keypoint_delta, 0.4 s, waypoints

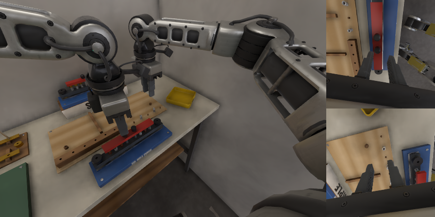R -56 278 414, 0 100 0, 65 0 -76, 30. L -111 263 226, 0 100 0, 46 0 -89, 30. Base. Camera 386, 0 67 75, 100 0 0

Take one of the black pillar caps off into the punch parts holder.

R500500500500500500500501500 L503507499510501506491501493 B500500500
